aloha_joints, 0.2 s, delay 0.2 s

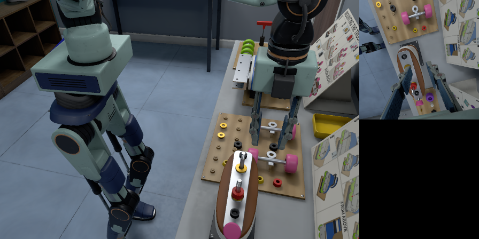R joints -117 -58 -116 75 -52 77 96, 549 -288 284, 0 0 -100, 100 -9 0, 40. Torso joints 439. Base. Camera 462 -741 684, -17 76 -63, 98 18 -4
[-2.049, -1.019, -2.019, 1.313, -0.910, 1.343, 1.676, 0.29, 0.439, 0.000, 0.000, 0.000]

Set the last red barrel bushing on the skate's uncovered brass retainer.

[-2.213, -1.096, -2.074, 1.307, -0.956, 1.267, 1.821, 0.29, 0.439, 0.000, 0.000, 0.000]
